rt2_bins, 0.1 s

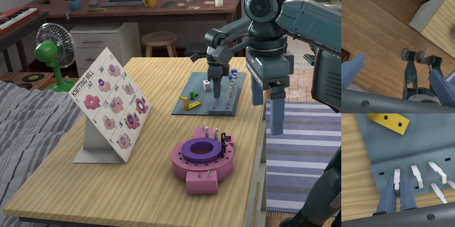R 343 -443 66, 3 -1 -100, -34 -94 0, 8. L 387 331 388, 0 0 -100, 0 -100 0, 110. Base. Camera 608 1077 800, -5 -89 -46, -99 11 -10

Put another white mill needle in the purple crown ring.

0 129 129 135 128 128 131 243 128 128 128 128 128 128 0 128 128 128
